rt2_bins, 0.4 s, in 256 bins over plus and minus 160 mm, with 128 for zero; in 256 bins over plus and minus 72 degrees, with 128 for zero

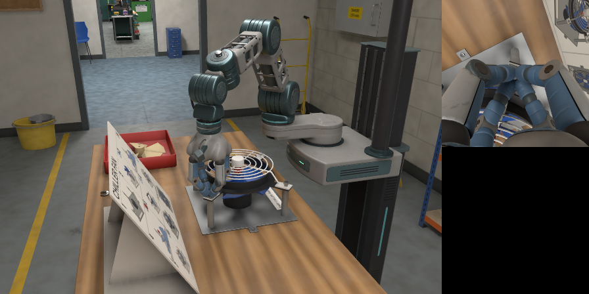R 534 300 118, 0 0 -100, 33 -94 0, 5, tips 0 -12 158, 12 0 158, 0 12 158, -12 0 158. Base. Camera 723 1159 597, -23 -90 -38, -97 25 -1

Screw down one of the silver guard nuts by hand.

0 128 129 128 128 128 52 251 128 128 128 128 128 128 128 129 128 128 128 128 128 128 128
